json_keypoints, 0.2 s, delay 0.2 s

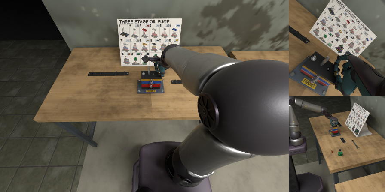R 507 76 118, 0 0 -100, 100 4 0, 0, tips 9 35 106, 27 56 107, 7 45 69, -10 42 62, -22 40 56. Camera 13 155 594, 57 1 -82, 2 -100 0
{"arm": {"points": [506.7, 76.2, 238.1, 496.5, 75.6, 118.1, 517.0, 76.5, 118.1], "thumb": [8.5, 35.2, 105.6], "index": [27.1, 56.4, 106.8], "middle": [6.6, 44.9, 69.0], "ring": [-9.9, 41.5, 61.7], "little": [-22.0, 40.5, 55.5]}}

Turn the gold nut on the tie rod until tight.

{"arm": {"points": [506.6, 75.7, 238.3, 496.6, 75.2, 118.3, 516.6, 76.1, 118.3], "thumb": [15.5, 42.2, 103.7], "index": [22.1, 49.4, 104.2], "middle": [6.6, 44.9, 68.2], "ring": [-9.9, 41.5, 61.0], "little": [-21.8, 40.5, 55.6]}}
